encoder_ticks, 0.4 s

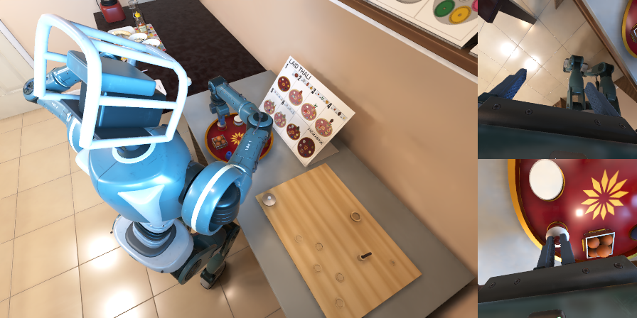R joints 82 -7 -91 60 83 -86 99, 489 94 54, 0 0 -100, -53 -85 0, 12. L joints 109 91 -78 139 -66 109 -128, 247 329 238, 0 0 -100, 0 -100 0, 110. Torso joints 335. Base. Camera -119 -392 848, 48 31 -82, 52 -85 -1
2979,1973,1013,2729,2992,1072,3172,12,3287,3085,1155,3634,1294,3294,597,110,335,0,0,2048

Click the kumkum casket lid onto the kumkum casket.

2965,1968,1008,2716,2984,1083,3165,0,3286,3083,1154,3631,1292,3293,595,110,335,0,0,2048
